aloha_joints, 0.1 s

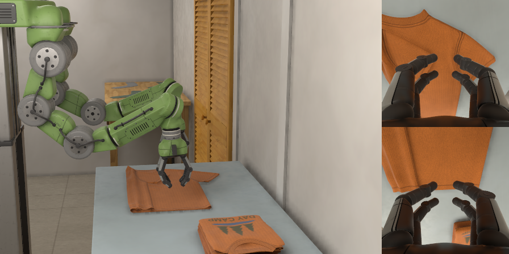R joints 5 -18 56 80 118 151 112, 464 -232 872, 7 0 -100, 100 0 7, 28, tips 18 -22 147, 18 22 146, -18 22 147, -18 -22 146. L joints -9 -11 62 61 125 140 -45, 508 130 872, 6 0 -100, 100 0 6, 29, tips 18 22 147, 18 -22 147, -18 -22 147, -18 22 146. Torso joints 696. Base. Camera 249 -1952 1425, 15 97 -21, 99 -15 0
[-0.162, -0.194, 1.087, 1.072, 2.185, 2.452, -0.790, 0.23, 0.018, 0.022, 0.147, 0.018, -0.022, 0.147, -0.018, -0.022, 0.147, -0.018, 0.022, 0.146, 0.096, -0.317, 0.977, 1.399, 2.061, 2.631, 1.962, 0.22, 0.018, -0.022, 0.147, 0.018, 0.022, 0.146, -0.018, 0.022, 0.147, -0.018, -0.022, 0.146, 0.696, 0.000, 0.000, 0.000]

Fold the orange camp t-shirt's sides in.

[-0.168, -0.045, 0.995, 0.988, 2.223, 2.402, -0.746, 0.23, 0.018, 0.022, 0.147, 0.018, -0.023, 0.147, -0.018, -0.022, 0.147, -0.018, 0.022, 0.146, 0.089, -0.219, 0.942, 1.316, 2.082, 2.600, 1.992, 0.22, 0.018, -0.022, 0.147, 0.018, 0.022, 0.146, -0.018, 0.022, 0.147, -0.018, -0.022, 0.146, 0.695, 0.000, 0.000, 0.000]
